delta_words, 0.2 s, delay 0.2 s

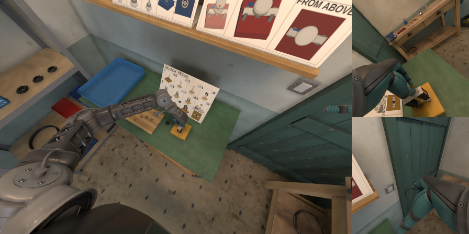R 415 233 134, 0 82 57, 100 0 -1, 96, tips 15 -12 123, 21 106 124, 4 106 125, -13 107 122. L 23 669 276, 0 100 0, -89 0 46, 0, tips 15 -36 124, 16 -57 125, 6 -45 62, -10 -42 56. Base. Head 31 64. Camera 845, 0 90 44, 100 0 0

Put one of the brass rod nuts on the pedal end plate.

R right 0 tipaway 0 L right 3 down 20 near 1 tipaway 0 close 1t502492497i501507498m500500500r500499500 B500500500
